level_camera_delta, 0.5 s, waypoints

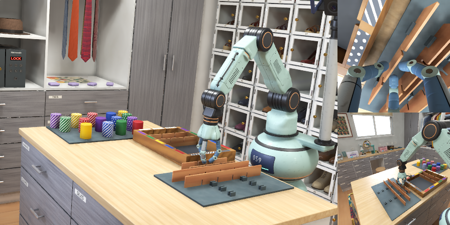R 207 544 1753, 0 100 0, 57 0 -82, 22, tips 0 -19 147, 16 10 146, -17 10 147. Base. Camera 601, 2 20 98, 100 -10 0

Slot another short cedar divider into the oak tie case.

R500518500500500500499t500500500i500500500m500499499 B500500500
